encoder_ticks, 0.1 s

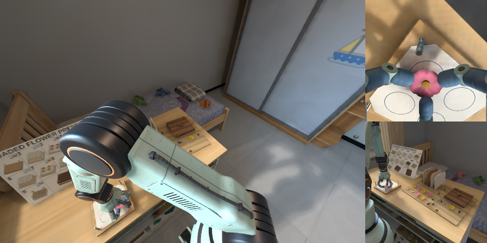R joints -40 40 109 -9 28 -50, 342 311 39, -1 -1 -100, -14 99 -1, 32, tips 0 -24 132, 20 12 132, -21 12 132. Torso joints 295. Base. Camera 37 161 751, 57 -43 -70, -60 -80 0
1588,2501,3284,1945,2362,1482,32,0,-24,132,20,12,132,-21,12,132,295,0,0,2048

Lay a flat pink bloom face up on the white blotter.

1589,2523,3282,1938,2342,1489,17,0,-23,131,18,11,132,-19,9,131,295,0,0,2048
